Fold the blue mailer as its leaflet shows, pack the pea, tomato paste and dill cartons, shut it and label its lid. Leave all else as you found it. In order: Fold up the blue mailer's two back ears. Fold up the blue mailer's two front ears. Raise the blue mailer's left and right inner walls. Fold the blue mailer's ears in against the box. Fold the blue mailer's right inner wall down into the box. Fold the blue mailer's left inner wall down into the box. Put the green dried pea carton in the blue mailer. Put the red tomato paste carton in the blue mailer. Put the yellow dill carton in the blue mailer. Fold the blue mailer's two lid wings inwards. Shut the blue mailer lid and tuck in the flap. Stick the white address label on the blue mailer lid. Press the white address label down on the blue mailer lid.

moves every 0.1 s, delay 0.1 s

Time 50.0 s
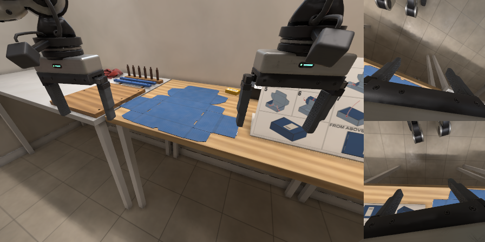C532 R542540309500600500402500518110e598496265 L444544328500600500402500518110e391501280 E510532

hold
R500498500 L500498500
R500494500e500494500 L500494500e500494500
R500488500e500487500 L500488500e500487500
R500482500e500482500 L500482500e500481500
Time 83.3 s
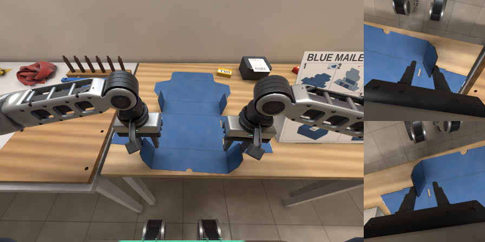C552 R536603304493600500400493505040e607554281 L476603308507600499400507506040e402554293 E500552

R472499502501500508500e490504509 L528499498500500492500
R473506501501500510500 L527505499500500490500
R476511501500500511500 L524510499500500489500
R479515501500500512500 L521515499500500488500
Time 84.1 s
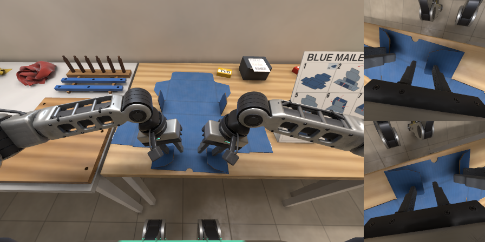C552 R518613305464593502407464505040e605562278 L494613307536593498407536506040e404565289 E500552

R500503500 L500503500
R505488500500500495500 L494489500500500505500
R512477500500500488500 L488477501501500512500
R520476499499500484500 L481475501501500516500
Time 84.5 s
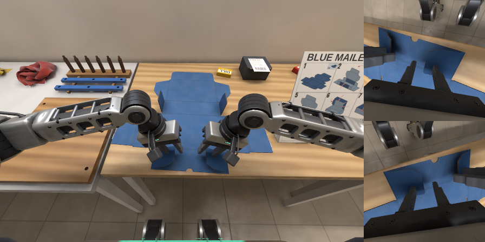C552 R520609305471596502404471505040e604560281 L491609307529596499405529506040e405562291 E500552

R527481499499500483500 L474481501501500517500
R531489498499500482500 L468490501501500518500
R531493498499500482500 L468493502501500518500e499484507
R521481501499500489500 L479481504500500511500e500480508
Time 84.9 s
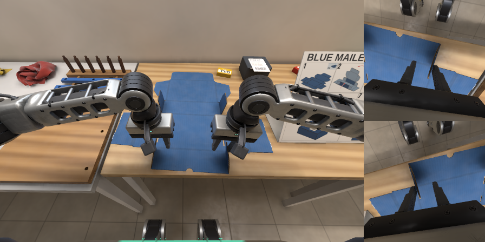C552 R533603304497600500400497505040e604555284 L479603308503600500400503506040e406555295 E500552

R511470507 L490469508
R514479519 L488479519
R522496529500500500540 L482496531500500500540
R528508531500500500540 L475508533500500500540
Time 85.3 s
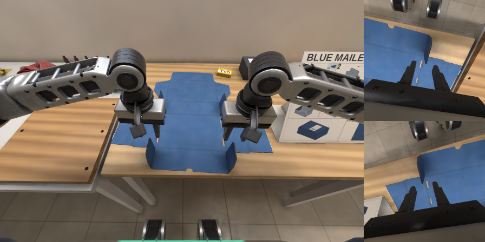C552 R540595312500600500400500505055e606550284 L472595316500600500400500506061e403549296 E500552

R532513526500500500540e513495487 L470513529500500500540
R534515523500500500530e513496486 L468516526500500500530
R535517522e512497486 L468517525
R534519522501500501500 L469518526500500499500
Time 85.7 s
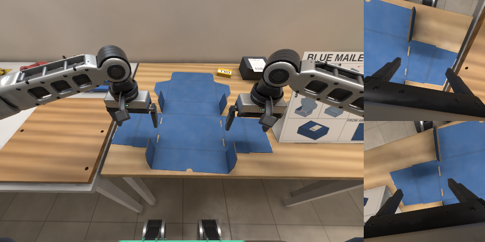C552 R555602323500600499400500505110e612548278 L459602328501600500400501506110e397549291 E500552

R532519522501500502500 L470519525500500498500
R527516519501500502500 L475517521501500498500
R520512515500500502500 L481512517501500498500
R511506508 L490506510
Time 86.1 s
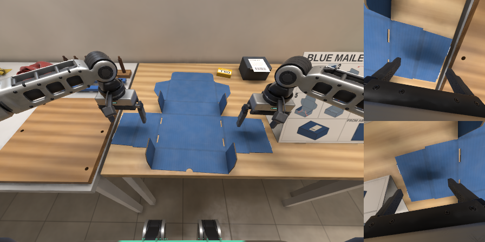C552 R567609331497600500400497505110e614549275 L448609337504600500400504506110e394550288 E500552

L497502503
R500500500
hold
R499499498
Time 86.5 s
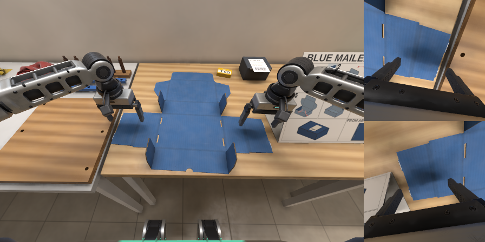C552 R568610331496600500400496505110e614549275 L447610338504600500400504506110e394551288 E500552

R495493492501500500500
R492486484503500499500
R488480476504499499500
R485476471504498499500
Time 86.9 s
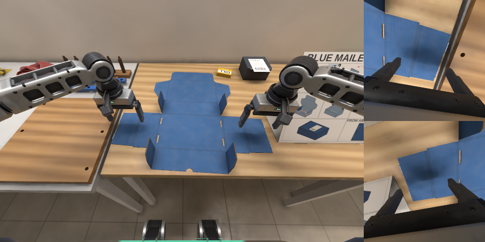C552 R564604325497600504400497504110e616547272 L447610338504600500400504506110e394551287 E500552

R484474469504498499500
R484473469504499499500
R484474468504499499500
R484475469503499499500
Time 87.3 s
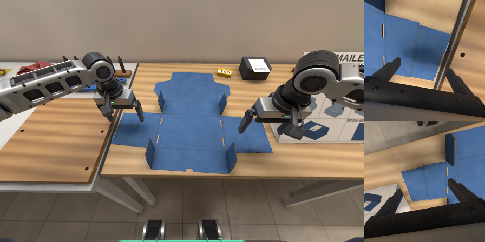C552 R557592311499599511400499502110e619544268 L447609338504600500400504506110e394551287 E500552

R487479474503499499500
R490484481502499499500
R494491490501499499500
hold
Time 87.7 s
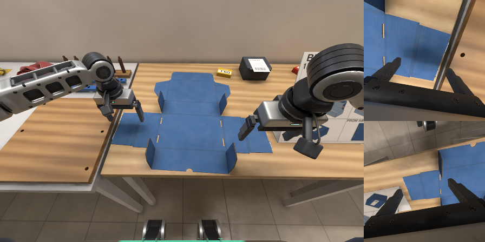C552 R553585303501599514400501501110e619542269 L447609338504600500400504506110e394551288 E500552

R500500499
hold
B499500499
B493500491
B482500475
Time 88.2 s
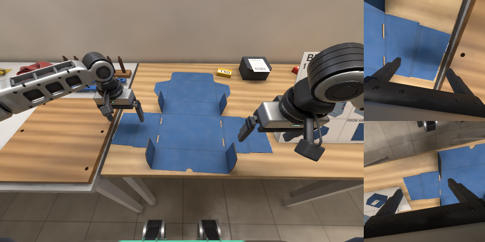C552 R553585302501599514400501500110e619542268 L447610338504600500400504506110e394550287 E500552

L501499499 B469501458
B459502445
R501500499 L501499499 B453503438
B452503435
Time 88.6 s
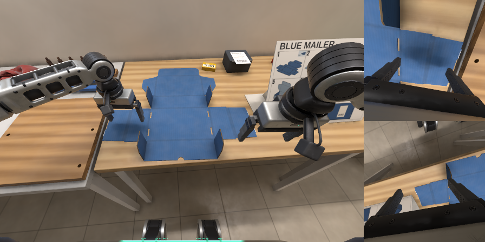C552 R553585302501599514400501500110e619542269 L447610338504600500400504506110e394551288 E500552

R500500499 B454503438
B461502447
B471501460
R499500502 B483500476
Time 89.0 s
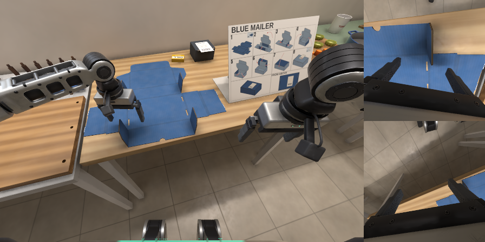C552 R553585302501599514400500500110e620542267 L448609338504600500400504506110e395551288 E500552

L499501501 B497500495
R499500502 L498501501 B513501513
B529501530
R499501503 B542501544
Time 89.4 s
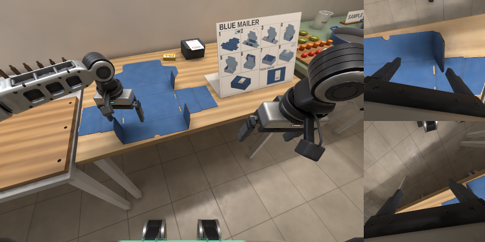C552 R552585303501599514400501500110e618542274 L447609338504600501400504506110e393551289 E500552

L499501501 B551502554
L499501500 B555503557
R499500500 B553503556
L500500499500499500500 B546502549
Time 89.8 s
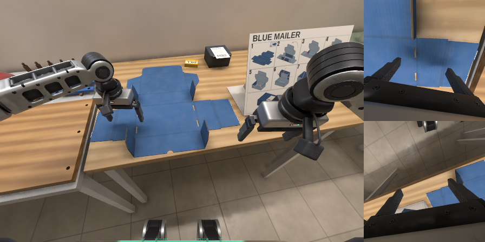C552 R552585303501599514400501500110e618542275 L447610338504600500400504506110e392551288 E500552

L500499499 B535501537
L500499499500500500500 B520501521
L501499499
L502498499
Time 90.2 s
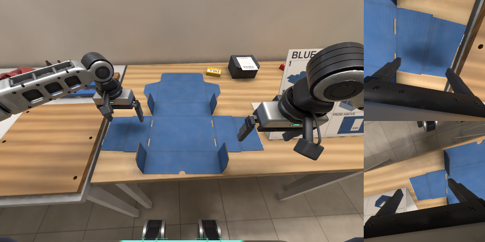C552 R552585302501599514400501500110e619542269 L447610338504600500400504506110e394551287 E500552

hold
hold
hold
hold
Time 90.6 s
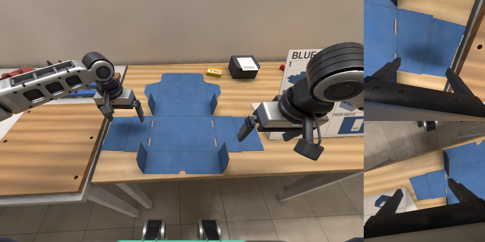C552 R552585303501599514400501500110e619542270 L447609338504600500400504506110e394551287 E500552

R502507508499500500500 L498500499
R505514518498500501500 L495500498500499500500
R506520526496500501500 L493500497
R507524531496500501500 L492500496500498500500
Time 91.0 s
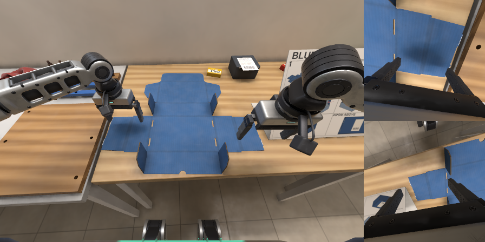C552 R554589308500599512400500500110e618544270 L446609337504600500400504505110e392550286 E500552

R508526533496500501500 L492500495
R508526533496500502500 L492500495500499500500
R508526533496500502500 L491500496500498500500
R508525532496500501500 L491500496
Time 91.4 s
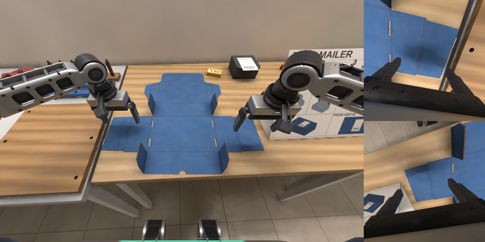C552 R557601322497600505400497500110e614549275 L442609335504600500400504503110e389550283 E500552

R507521528497500501500 L493500496499499500500
R505516521498500501500 L495500497
R503509511 L497500498
R501503503
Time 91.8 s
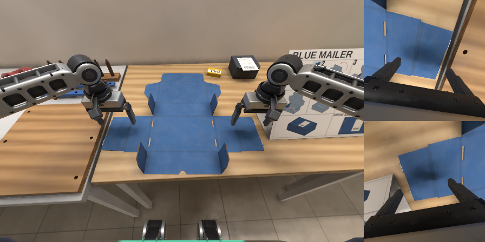C552 R560609333496600500400496501110e610552279 L440609334504600500400504501110e388549282 E500552

hold
hold
R499513500 L501514500
R498525500 L501526500
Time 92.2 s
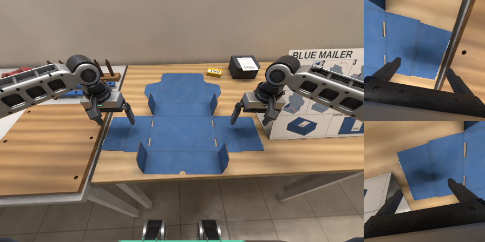C552 R560610333496600500400496501110e610553279 L440610334504600500400504501110e388550282 E500552

R498526500 L501526500
R499518500 L501518501
R497508500 L504508500
R494501500 L506501500
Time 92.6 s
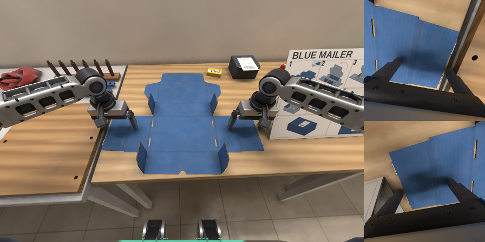C552 R559619333496600500400496501110e608556279 L440619334504600500400504501110e390554282 E500552

R493500500 L506499500
R495499500 L505499500
R496496500e500496502 L504496500
R496493500 L504493500
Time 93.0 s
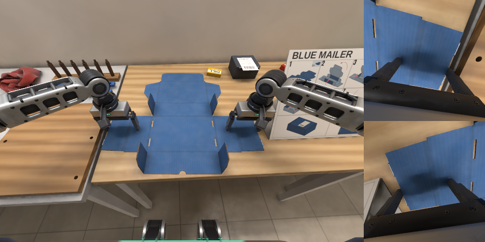C552 R558619333497600500400497501110e608555280 L441619334503600500400503501110e390554283 E500552

R495490500 L505490500
R494488500 L506489500
R492486500 L508486500
R490485500 L510484500
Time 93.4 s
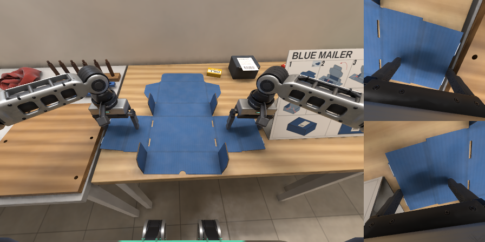C552 R558615333498600500400498501110e608554280 L442615334502600500400502501110e390552283 E500552

R488484500 L513484500
R486484500 L514485500
R484486500 L516486500
R483488500 L517488500
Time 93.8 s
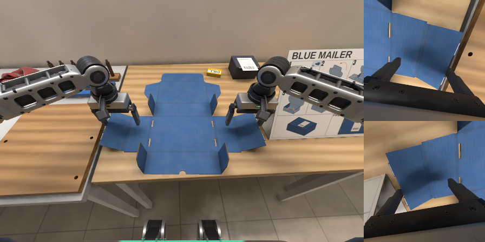C552 R555609333498600500400498501110e607552283 L445608334502600500400502501110e391551286 E500552

R485493500 L515493500
R489500500 L510500500
R501511500500500504500 L499511500
R512522500 L488522500500500495500
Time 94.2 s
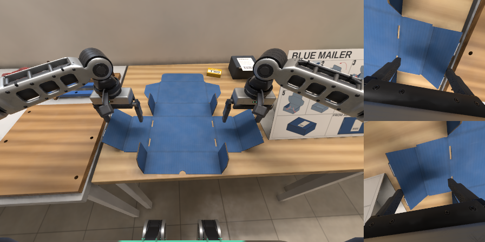C552 R552606334499600500400499501110e606552284 L447606334501600500400501501110e392550286 E500552

R516530499 L484530500e489505486
R513529499500499504500 L487530500
R505519500 L496519500
R496505500 L504505500
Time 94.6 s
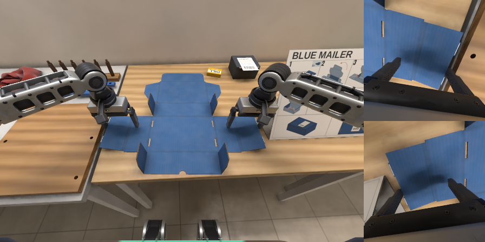C552 R559617333495600500400495501110e608555279 L441617334505600500400505501110e389553282 E500552

R487488500 L512487500
R481475500 L518475500
R474472500 L525472500
R472476500500499502490e490494514 L529476500500501498490
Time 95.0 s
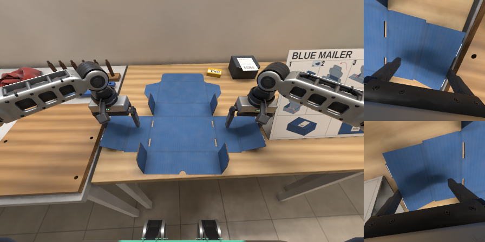C552 R553609333497600501400497501110e606553283 L446609334503600500400503500110e392551286 E500552

R474477500e490493514 L527477499
R478474500500500502475e491493512 L523474500500501498485
R478472500e489492513 L522473500
R477474500500500501485 L522475500500500499484
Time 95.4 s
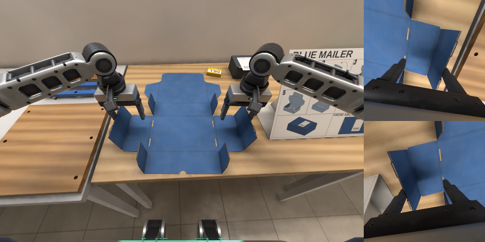C552 R544599333495600500400495501085e602550288 L455599334505600500400505501086e396548291 E500552

R477477500500500503500 L523477500500500498500
R477480500500500504490 L524479500500500496490
R474484500500500505500 L526483500500500495500
R470488500500500505500 L529489500500500495500
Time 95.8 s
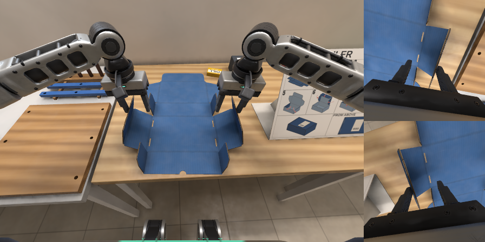C552 R534590333491600500400491501061e596548293 L465589334508600500400508501060e402546296 E500552

R467494500500500505500 L533494500500500495500
R472497500500500504500 L529497500501500495500e515500509
R501496500500500501500 L500496500500500499500e498496500
R531491500500500497500 L469491500500500503500e482492491
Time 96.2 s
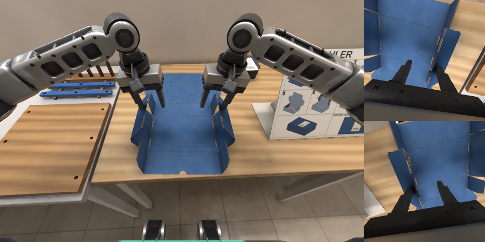C552 R522587333485599500401485501061e592549296 L477587334515599500401515501060e406546298 E500552

R539483500500500491500 L461483500500500509500e482486492
R527479501500500488539e506475502 L470479498500501512540
R498493502500500491500e491476511 L486493486500508509500
R472511504e475491517 L498512472500516504500
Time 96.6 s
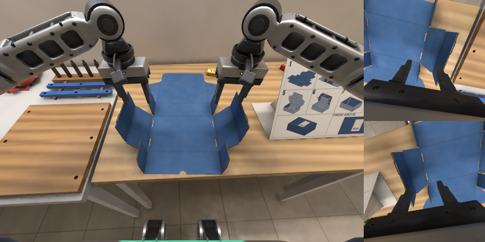C552 R535580334498600501400498501085e594540297 L463580333502600500400502503078e401541296 E500552

R459521504e469504517 L503521465500519501500
R458523504 L505520467500521500500
R461527505500500500500 L504512479500529500500
R465531505 L501504493500538500500
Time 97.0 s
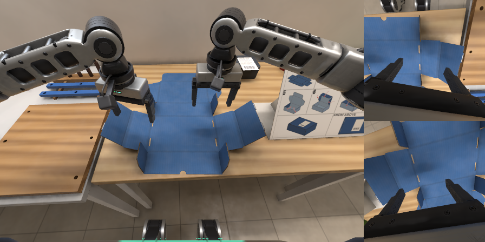C552 R518589335500600500400500501100e580543303 L465588319500600500406500534100e398544293 E500552

R469535505 L500501500499542500500
R474537504 L500500501500543500500
R480533503 L501500500500544500500
R485526503 L501501497500542500500
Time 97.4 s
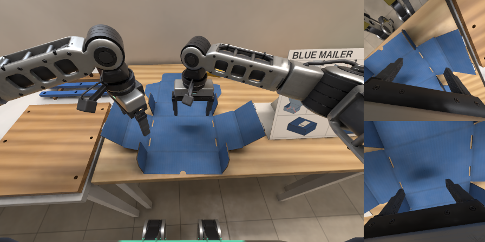C552 R505604337500600500400500501100e569551305 L465588318500600500444500583100e398544293 E500552

R492514502 L503509485500533500500e498500498
L504517472500524500500
R500500500 L505520466500520500500
L505520467500518500500
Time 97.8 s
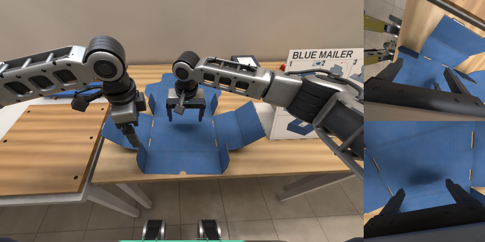C552 R502609338500600500400500501100e566552305 L466593310500600500488500599100e396546292 E500552

L503512479500511500500
L501504493
hold
hold
